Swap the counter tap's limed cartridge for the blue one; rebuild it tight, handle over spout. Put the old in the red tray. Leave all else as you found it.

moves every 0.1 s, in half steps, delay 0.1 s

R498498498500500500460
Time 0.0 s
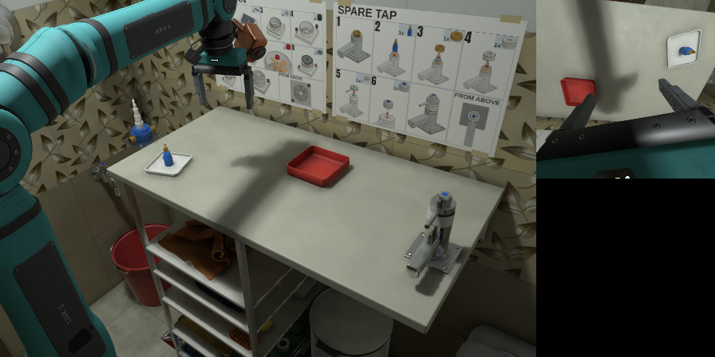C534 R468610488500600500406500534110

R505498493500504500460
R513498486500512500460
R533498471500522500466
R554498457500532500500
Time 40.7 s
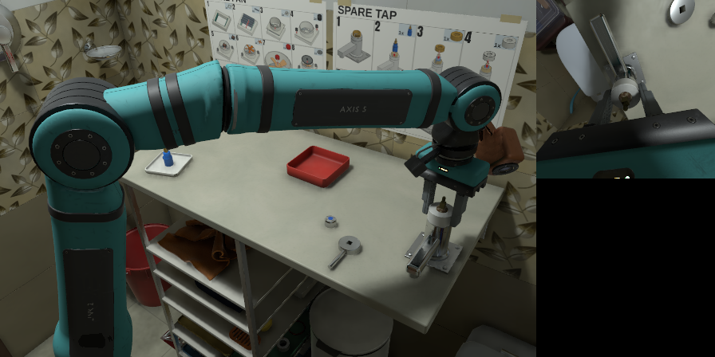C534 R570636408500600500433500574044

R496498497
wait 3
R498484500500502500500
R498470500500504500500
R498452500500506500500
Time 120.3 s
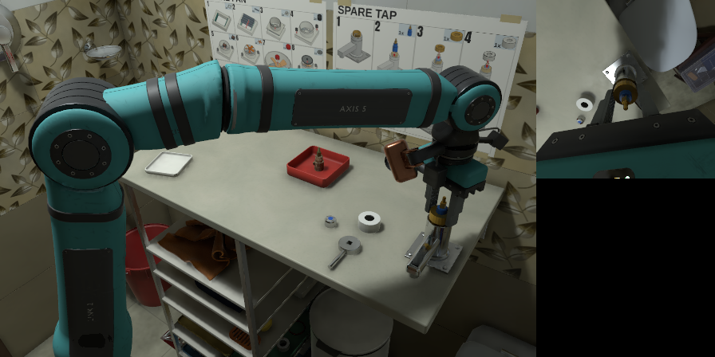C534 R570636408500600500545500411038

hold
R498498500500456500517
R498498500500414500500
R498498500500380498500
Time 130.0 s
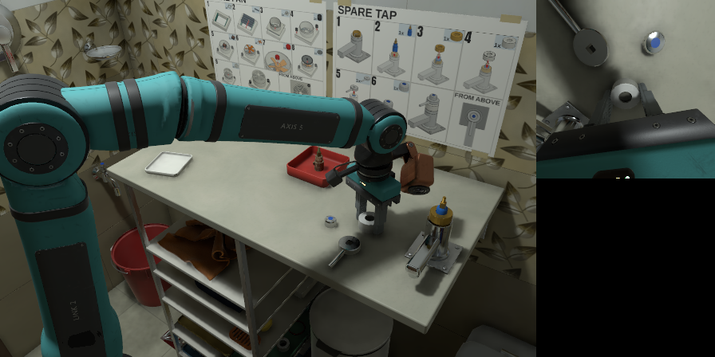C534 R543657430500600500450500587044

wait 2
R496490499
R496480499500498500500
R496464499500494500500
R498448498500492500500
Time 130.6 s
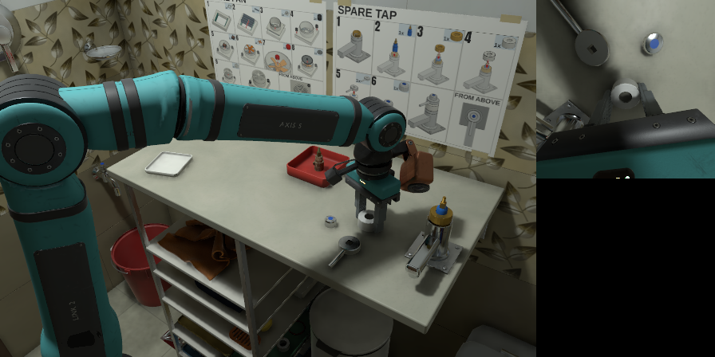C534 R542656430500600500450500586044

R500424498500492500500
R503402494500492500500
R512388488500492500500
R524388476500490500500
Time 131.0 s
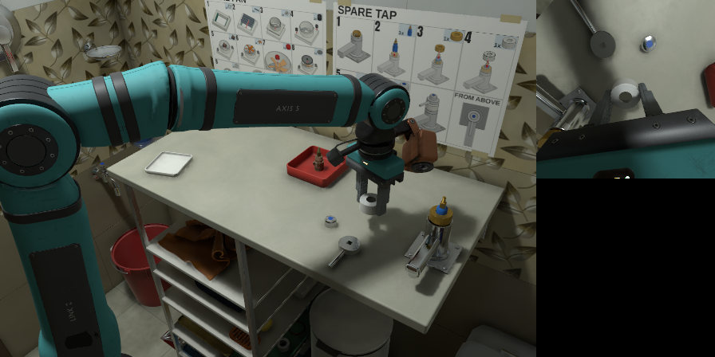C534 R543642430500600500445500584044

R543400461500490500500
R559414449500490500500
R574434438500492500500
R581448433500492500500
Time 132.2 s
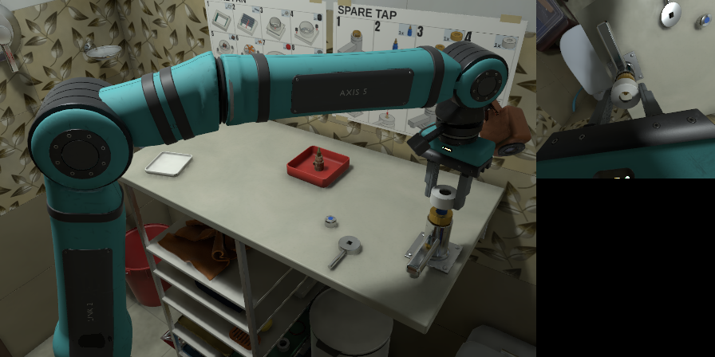C534 R570628408500600500433500574044

R498510500
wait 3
R496498499
R496500499
R496504499
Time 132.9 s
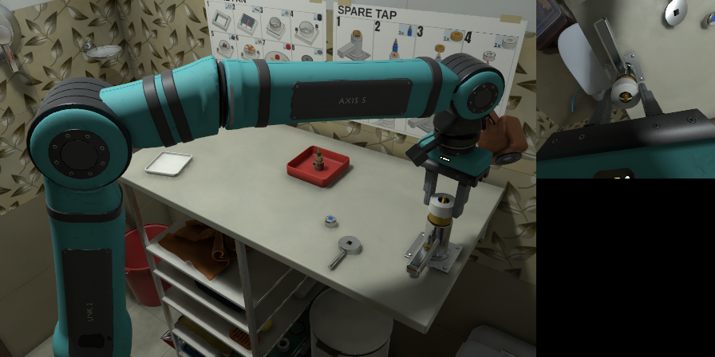C534 R570631408500600500433500574044

R498506500
R498510500
R498512500
R498512500
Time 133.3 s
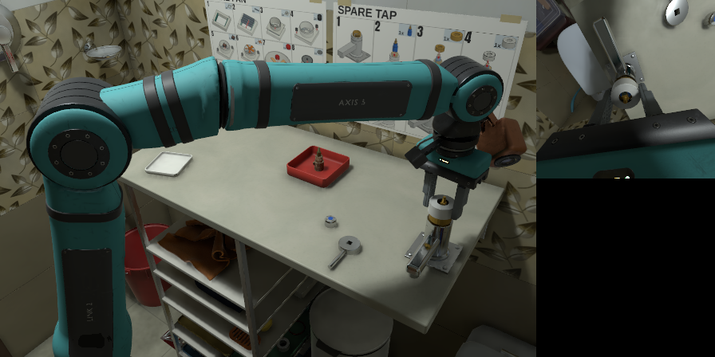C534 R570632408500600500433500574044

R498512500
R498510500
R496512497
R496508497
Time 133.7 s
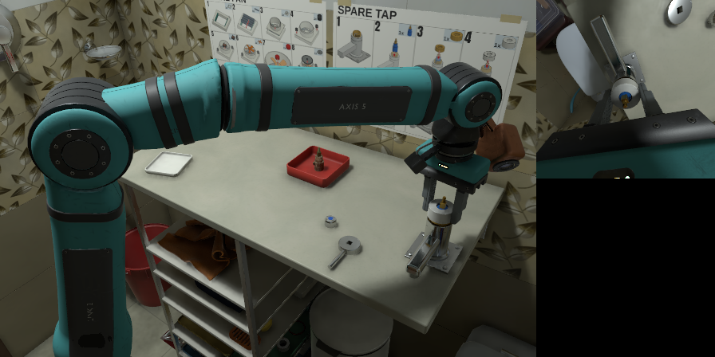C534 R570635408500600500433500574044

hold
R498500500500500500518
hold
hold
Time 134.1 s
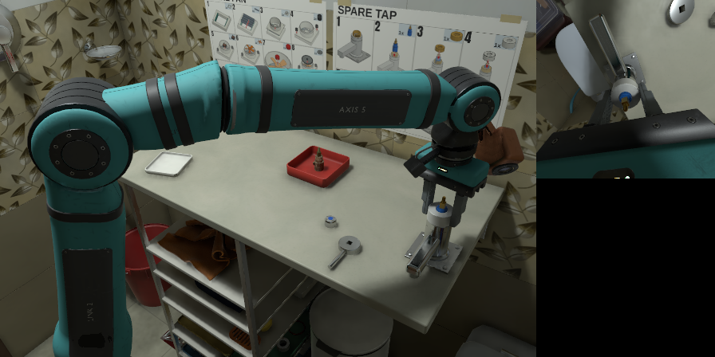C534 R570636408500600500433500574053

hold
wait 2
R496482497
R496462497500498500500
R496432497500496500500
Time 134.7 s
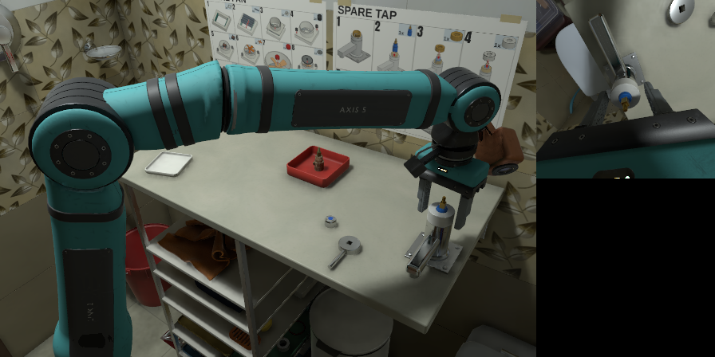C534 R570636408500600500433500574062

R494416499500494500500
R481422503500492500500
R461444505500492500500
R429476510500492500500
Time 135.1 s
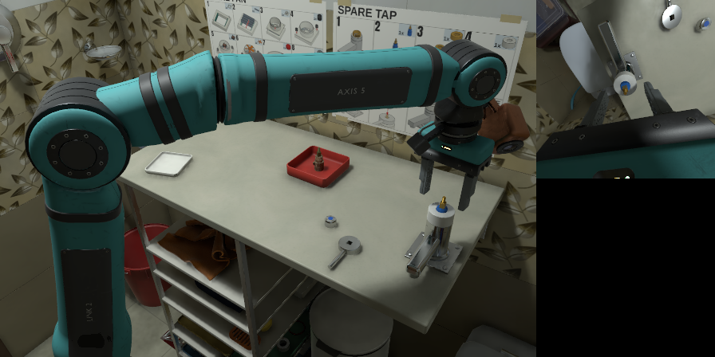C534 R569624408500600500431500572062

R402502514500494500500
R385522517500492500500
R379532518500492500497
R381546518500492500500
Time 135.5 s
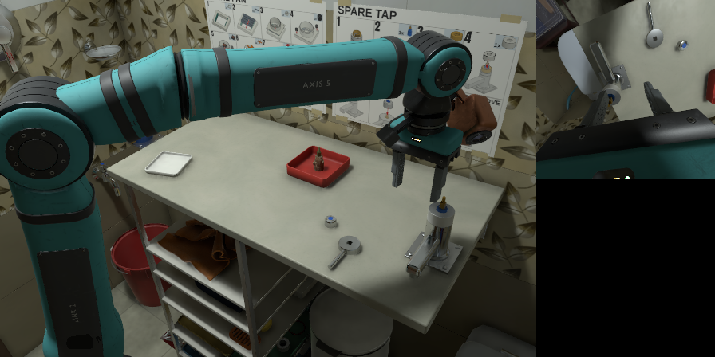C534 R555623411500600500428500569062

R387558517502494500500
R406578514502494500500
R429590510502494500500
R454592506500492500500
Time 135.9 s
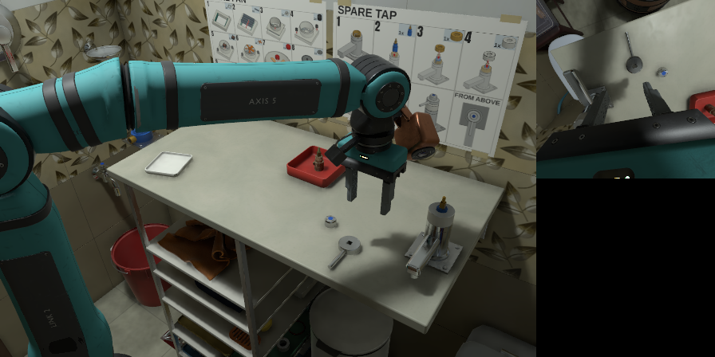C534 R536632414500600500425500566059

R475580502500492500500
R488558500
R494536499500496500500
R498516500
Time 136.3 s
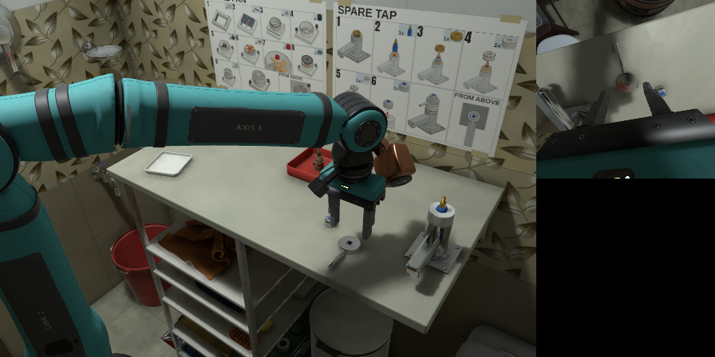C534 R530647415500600500422500562059

hold
R498500500
hold
hold
R498506500
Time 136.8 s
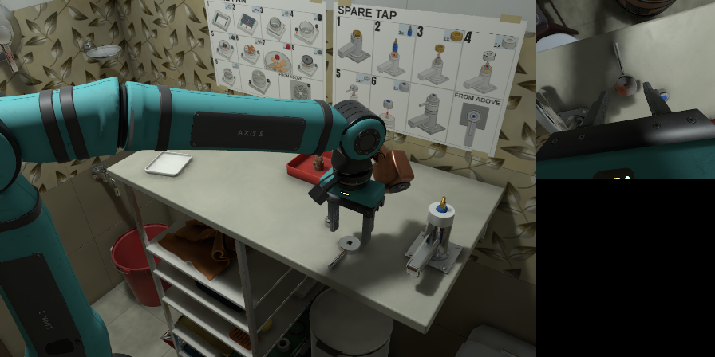C534 R530650415500600500421500562059

R498516500
R498528500
R498532500
R498530498
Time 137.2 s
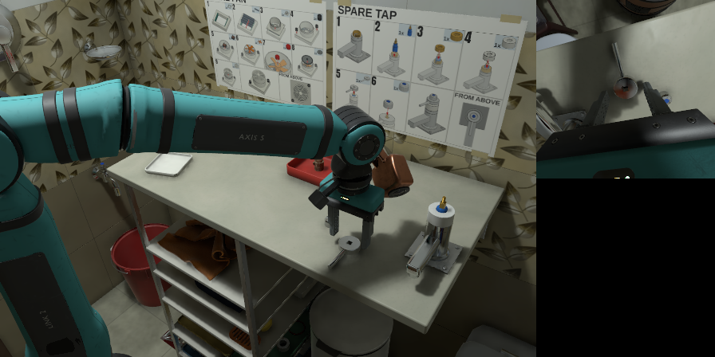C534 R530653415500600500421500562059

R498522498
R498512498
hold
R498498500
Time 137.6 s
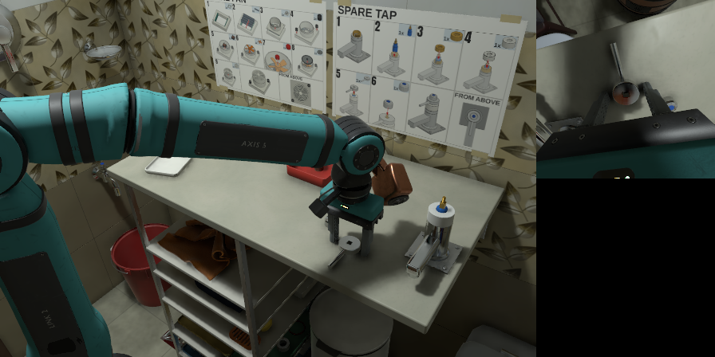C534 R530658415500600500421500562059

R498496500500500500460
R498496500500500500460
R498498500500500500460
R498498500500500500460
R498498500500500500490
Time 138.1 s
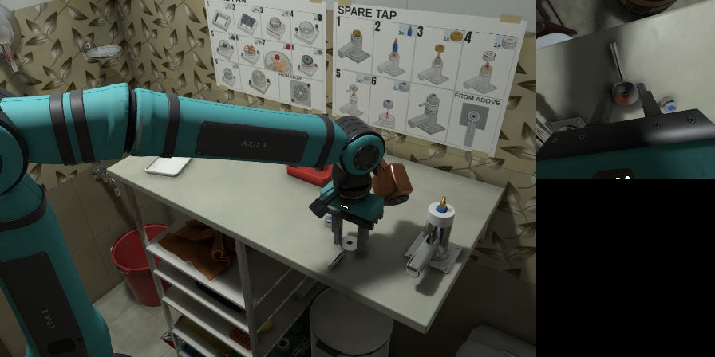C534 R530657415500600500421500562042

R498498500500500500490
R498498500502500500490
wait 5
R496492497
R496482497
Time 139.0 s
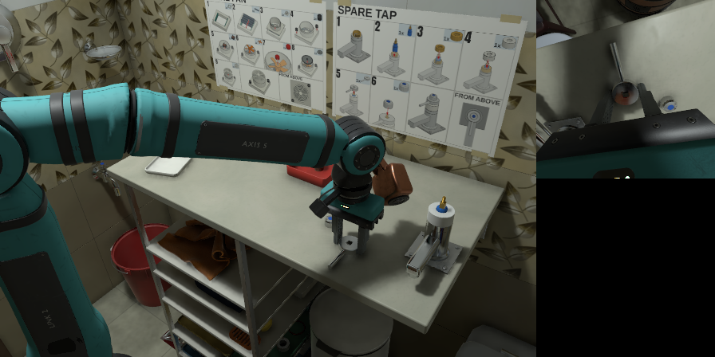C534 R530657415500600500421500562042

R496464497
R498446500
R502416498
R509390497
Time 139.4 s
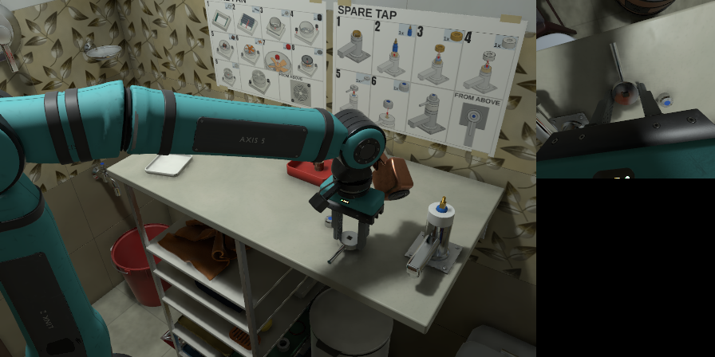C534 R530653415500600501421500562042

R527374495
R548378490
R580398485
R605420482
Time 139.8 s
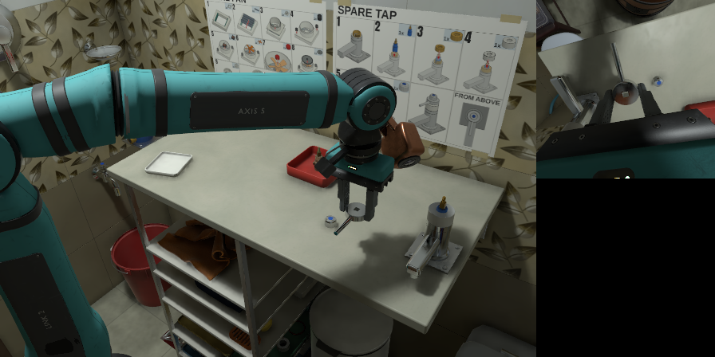C534 R534633414500600501421500562042

R621440478
R628456477
R619470478
R605486480
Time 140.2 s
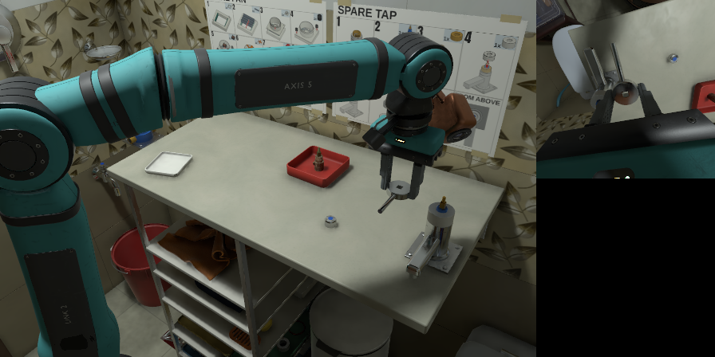C534 R553621411499600501421499562042

R576502485
R546514490498502498500
R521514496
hold
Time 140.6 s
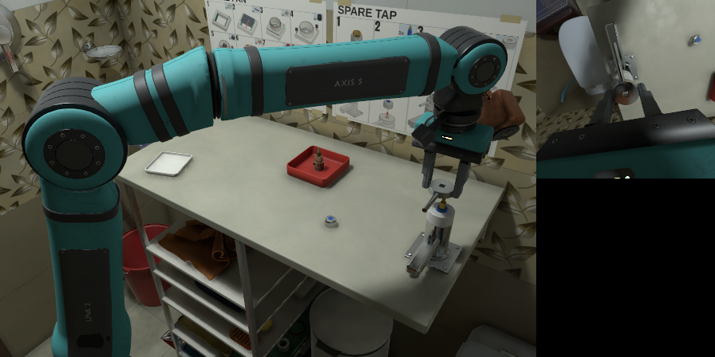C534 R569621408499600500421499562042

R498500500
hold
hold
R498498498
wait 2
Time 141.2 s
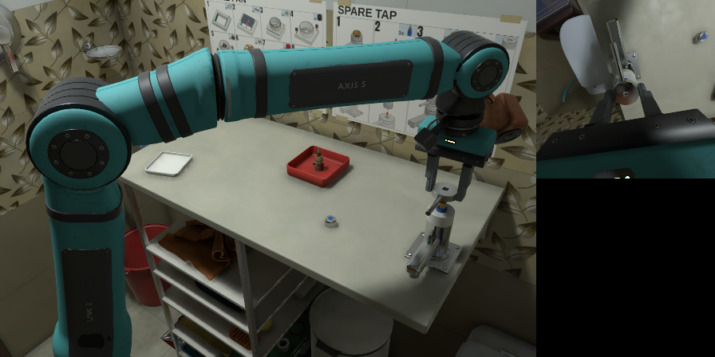C534 R570622408500600500422500562042

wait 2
R496498499
R496502499
R496504499
R496508499
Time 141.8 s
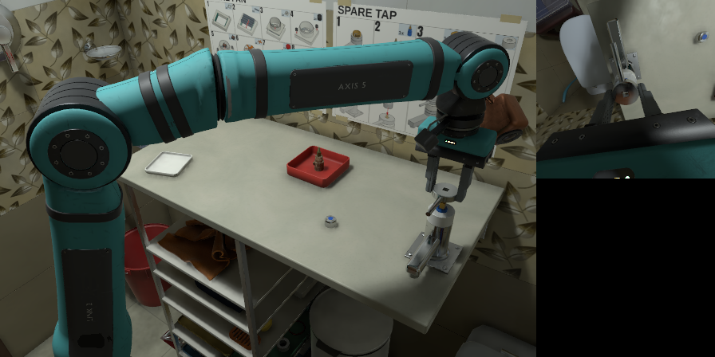C534 R570623408500600500422500562042

R496508499
R498510500
R498510498
R498510498
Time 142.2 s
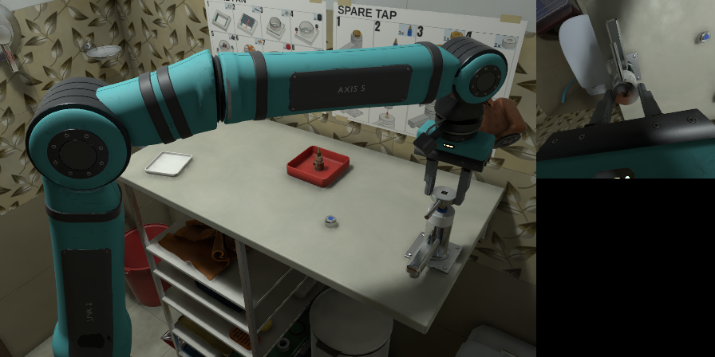C534 R570625408500600500422500562042

R496508497
R496508499500498500500
R498508500
R498510500
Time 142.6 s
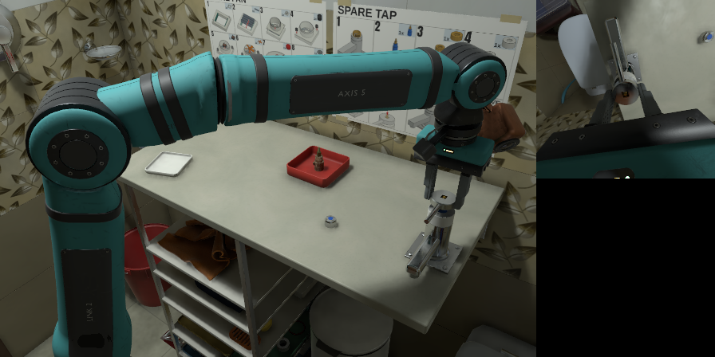C534 R570627408500600500422500562042

R498510498
R496510497
hold
R498500500500500500518
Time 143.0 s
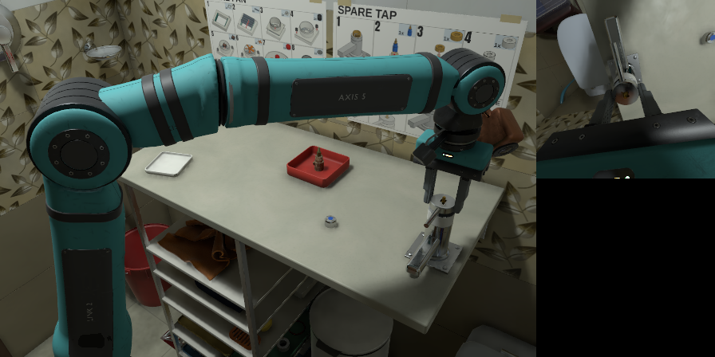C534 R570629408500600500421500562042

hold
R498498500
hold
hold
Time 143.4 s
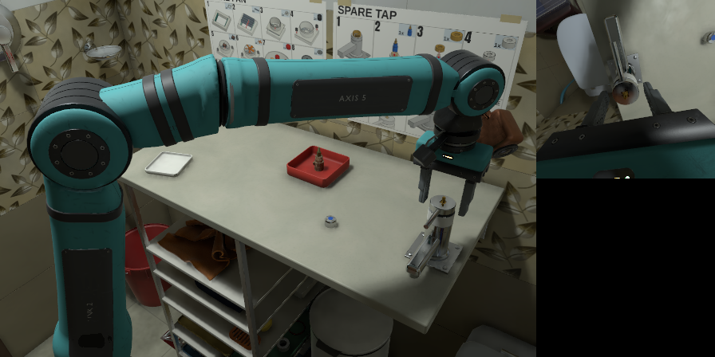C534 R570630408500600500421500562060

hold
R498472500
R496450501
R483440507500494500500
R463452516500486500500
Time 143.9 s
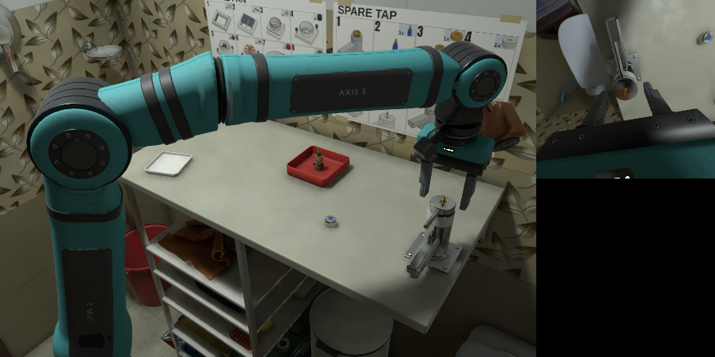C534 R570625408500600500421500562060

R434476531500474500500
R409494545500464500500
R393512555500458500500
R389522558502458500480
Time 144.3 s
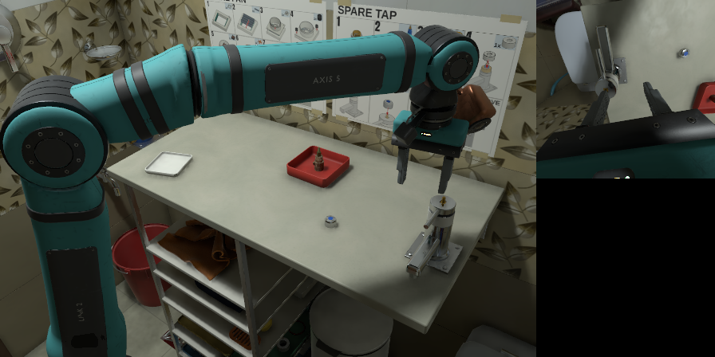C534 R558621414500600500412500548060

R389528558502458500500
R389530558502458500500
R389536556500458500500
R395546553500458500500
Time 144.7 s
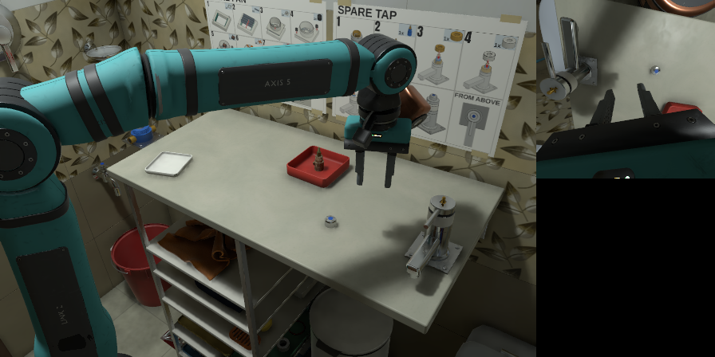C534 R539626425500600500403500524040

R409566543502458500500
R429582534502458500500
R454586522502458500500
R473578514500460500500
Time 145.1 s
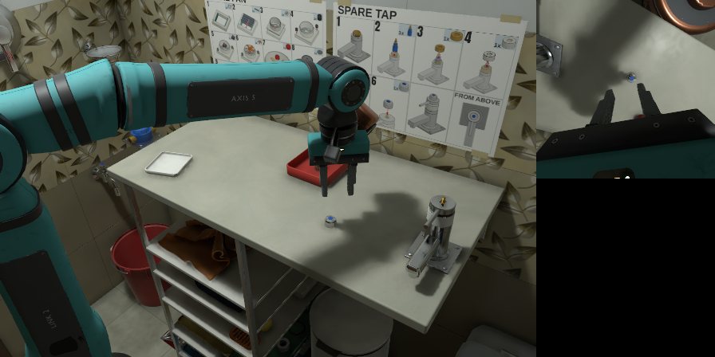C534 R525638432501600500400501499040

R487556504500466500500
R494536501500474500500
R496516499502484500500
hold
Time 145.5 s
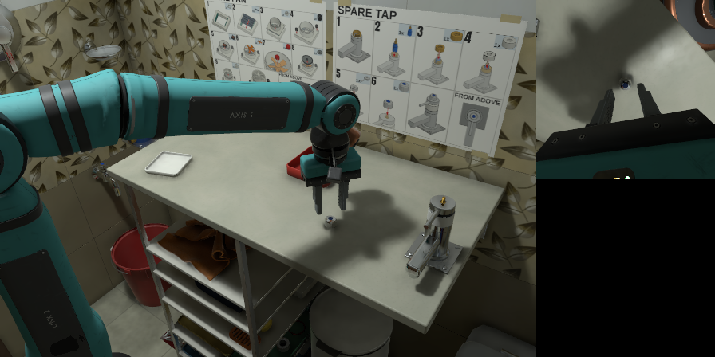C534 R522648434501600500402500479040

hold
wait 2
R498506498
R498516498
R498530498
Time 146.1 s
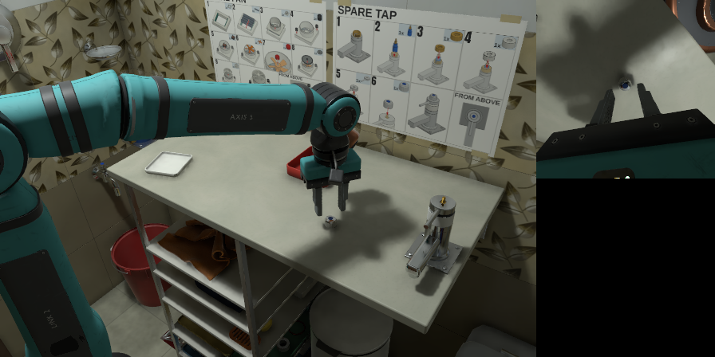C534 R522649434500600501403500477040

R498536498
R498530498
R498518498
R498512500
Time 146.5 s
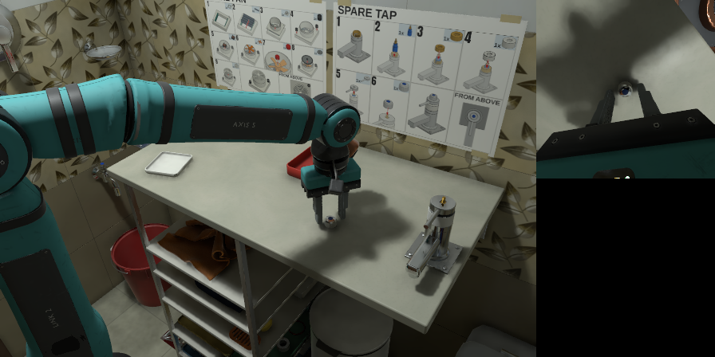C534 R522655433500600500403500477040

R498512500
hold
hold
hold
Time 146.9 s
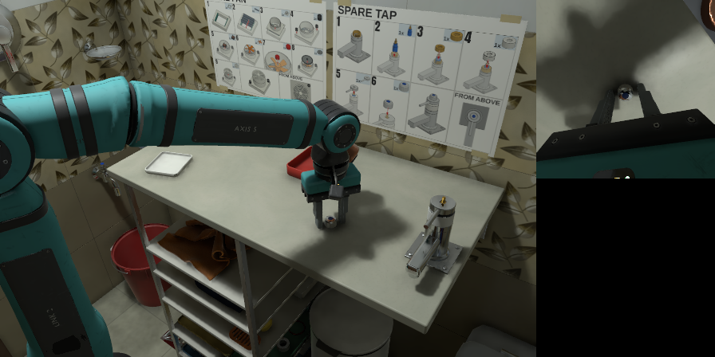C534 R523658433500600500403500477040

R496498497500500500460
hold
R498498500
hold
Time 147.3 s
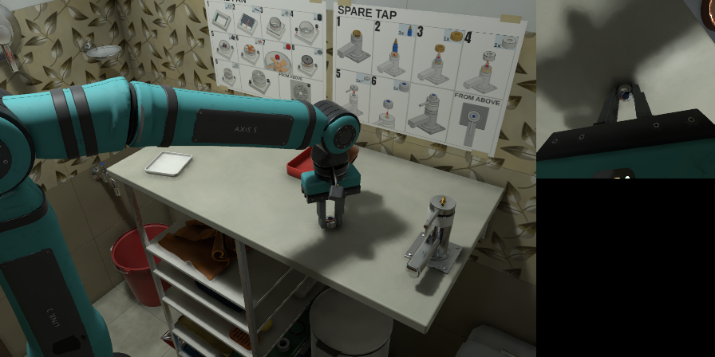C534 R522658433500600500403500477024

hold
hold
hold
R498490498500494500500
R498482498500486500500
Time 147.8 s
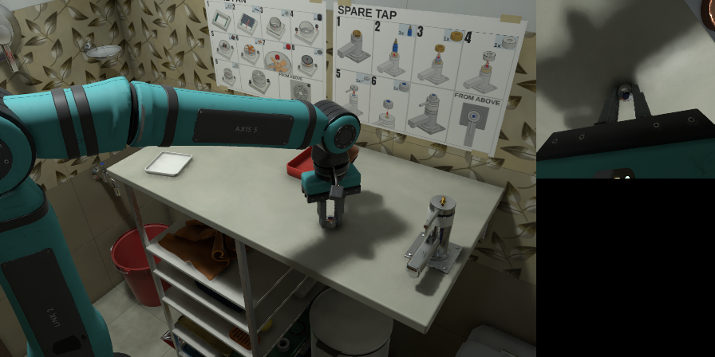C534 R523658434500600500403500477023

R496464497500474500500
R496446499500466500500
R500416498500460500500
R507390495500460500500
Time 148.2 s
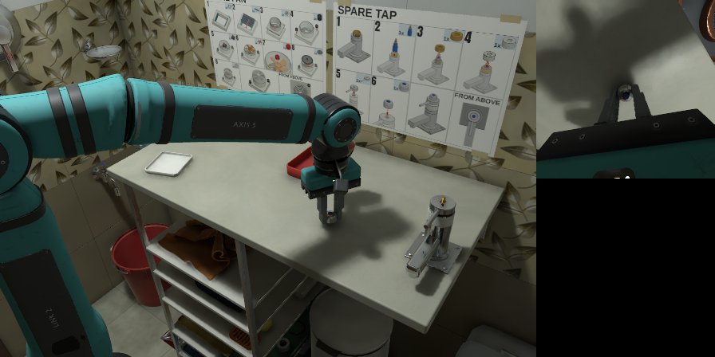C534 R522653433500600500406500465023

R527378484500460500500
R548380472500460500500
R577404456500460500500
R597426446498460500500
